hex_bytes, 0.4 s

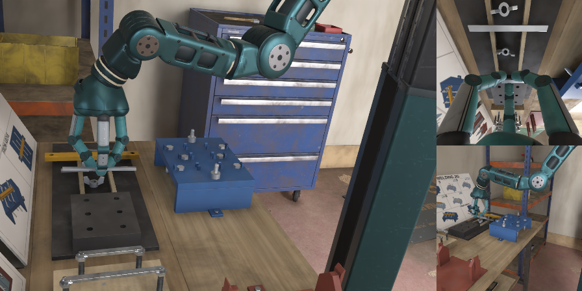R -166 373 709, 6 98 -18, 98 -9 -19, 13, tips 0 -15 151, 12 7 151, -13 8 153. Base. Camera 442, 5 40 92, 99 -13 0

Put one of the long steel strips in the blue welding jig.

8F9A8E632800800800FFF8008008007F07F17F880C7F47EE800800800
